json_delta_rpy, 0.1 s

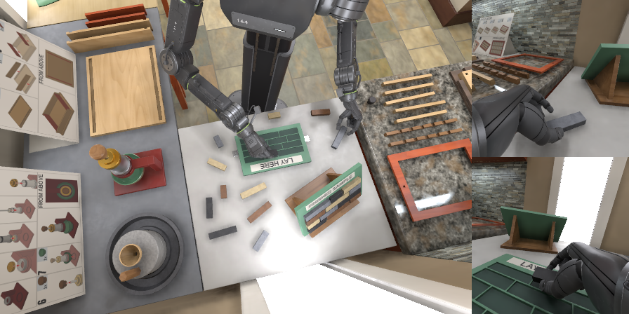R 410 136 38, -6 65 -76, 83 45 33, 9, tips 12 25 104, 13 55 105, 6 38 53, -9 35 47, -18 35 43. L 241 384 36, 66 -14 -74, -24 -97 -3, 18, tips 13 -18 104, 13 -61 105, 5 -36 63, -9 -34 56, -18 -33 50. Base. Camera 718 96 938, -27 -8 -96, -29 96 0

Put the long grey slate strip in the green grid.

{"right": {"position": {"x": 0.1, "y": 0.6, "z": -2.0}, "rotation": {"roll": -0.5, "pitch": 1.7, "yaw": 0.0}, "grip": 0.00}, "left": {"position": {"x": 3.6, "y": -0.2, "z": -3.7}, "rotation": {"roll": 0.0, "pitch": 0.0, "yaw": -0.2}}}
